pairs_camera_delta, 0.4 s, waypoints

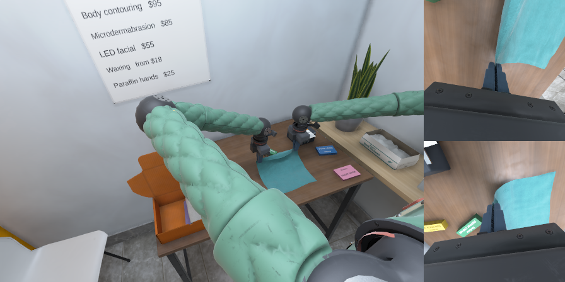R 445 36 1064, 12 76 63, 30 58 -76, 2. L 244 97 1031, 12 77 63, 29 58 -76, 2. Base. Camera 856, -12 -76 -64

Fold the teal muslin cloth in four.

R: position x=+0 y=-1 z=-1 rotation rx=-0.1 ry=-0.7 rz=+0.2 grip=+3 | L: position x=-1 y=-2 z=-1 rotation rx=+0.3 ry=-0.1 rz=-0.1 grip=-2 | base forward=+0 left=+0 turn_left=+0.0
